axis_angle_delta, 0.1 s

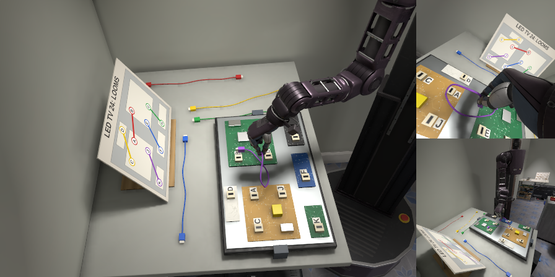R 433 -337 182, 9 17 -98, 49 -87 -10, 0, tips 13 31 105, 14 43 105, 5 38 53, -9 36 47, -18 35 43. Base. Camera 1019 -71 1040, -50 -38 -78, -55 83 -6

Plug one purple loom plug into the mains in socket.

position: -0.5 -0.3 3.4; rotation: -0.48 -0.88 0.07 12.4; thumb: 0.1 1.3 -0.4; index: 0.2 -1.1 -0.4; middle: 0.0 0.0 0.0; ring: 0.0 0.0 0.0; little: 0.0 0.0 0.0
base: 0.0 0.0 0.0
